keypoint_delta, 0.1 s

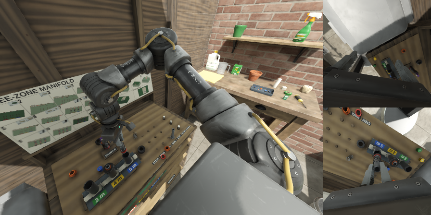R -195 444 288, 0 100 0, -5 0 -100, 18. L -522 347 -22, 0 100 0, -7 0 100, 110. Base. Camera 693, 0 64 77, 100 0 0

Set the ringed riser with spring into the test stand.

R500501499499500494500500506 L499500499
